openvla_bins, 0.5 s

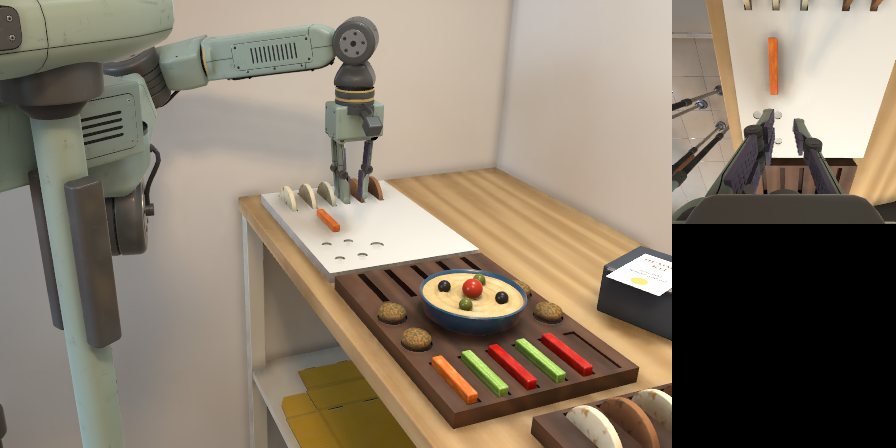R 28 -60 1232, -1 93 38, 93 -13 35, 24. Base. Camera 517, 2 -93 -38

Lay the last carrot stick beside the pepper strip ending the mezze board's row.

99 138 177 128 128 128 52 128 128 128
